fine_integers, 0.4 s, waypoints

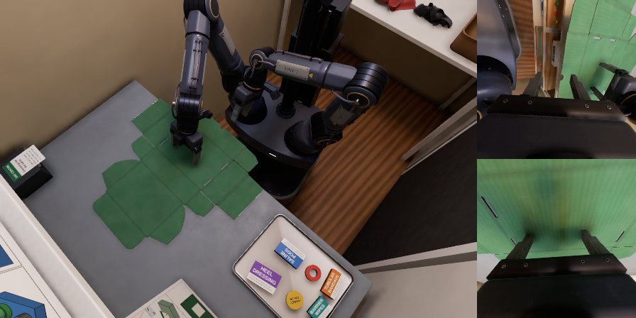R 445 -172 17, 29 -4 -96, 15 99 0, 100. L 232 -78 66, 46 -7 -88, 87 -13 47, 56. Base. Camera 710 237 947, -34 -23 -91, -56 83 0
44494,-17243,1719,2086,28357,-301,9987,23248,-7822,6642,20739,17894,4438,5579,0,0,0

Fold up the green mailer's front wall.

41032,-16666,1183,1825,28563,-220,10000,23284,-7827,6643,20739,17893,4438,5580,-1,-2,-3
